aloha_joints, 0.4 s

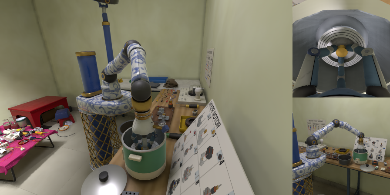R joints 11 57 -37 77 36 59 61, 535 -299 87, 0 1 -100, -42 -91 -1, 25, tips 0 -20 145, 19 11 145, -18 10 146. Torso joints 559. Base. Camera 786 -667 467, -50 80 -33, 85 52 -5
[0.189, 0.988, -0.650, 1.335, 0.636, 1.036, 1.057, 0.18, 0.000, -0.020, 0.145, 0.019, 0.011, 0.145, -0.018, 0.010, 0.146, 0.559, 0.000, 0.000, 0.000]

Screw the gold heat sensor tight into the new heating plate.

[0.109, 1.052, -0.820, 1.332, 0.802, 1.100, 1.825, 0.07, 0.000, -0.011, 0.142, 0.006, 0.004, 0.139, -0.005, 0.006, 0.140, 0.558, 0.000, 0.000, -0.001]
